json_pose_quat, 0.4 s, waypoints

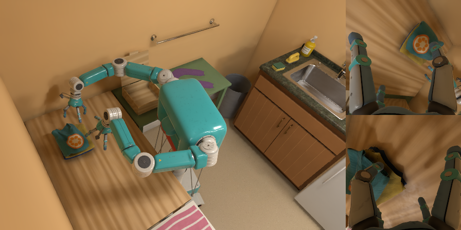R 598 -363 90, 20 23 -95, -96 -16 -24, 106, tips 0 -59 123, 96 0 108, 0 60 124, -92 0 112. L 495 -86 212, 31 -23 -92, 95 11 29, 126, tips 0 73 123, 94 0 110, 0 -73 123, -96 0 108. Base. Camera 586 755 1374, -35 -56 -76, -92 38 14
{"right": {"position": [0.598, -0.363, 0.090], "rotation": [0.157, -0.762, 0.628, -0.004], "gripper": 0.106, "thumb": [0.000, -0.059, 0.123], "index": [0.096, 0.000, 0.108], "middle": [0.000, 0.060, 0.124], "ring": [-0.092, 0.000, 0.112]}, "left": {"position": [0.495, -0.086, 0.212], "rotation": [0.195, 0.666, 0.719, 0.019], "gripper": 0.126, "thumb": [0.000, 0.073, 0.123], "index": [0.094, 0.000, 0.110], "middle": [0.000, -0.073, 0.123], "ring": [-0.096, 0.000, 0.108]}, "base": [0.000, 0.000, 0.000]}

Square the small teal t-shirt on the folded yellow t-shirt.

{"right": {"position": [0.597, -0.352, 0.091], "rotation": [0.165, -0.767, 0.620, -0.018], "gripper": 0.077, "thumb": [0.000, -0.047, 0.123], "middle": [0.000, 0.041, 0.124], "ring": [-0.096, 0.000, 0.108]}, "left": {"index": [0.097, 0.000, 0.108]}}
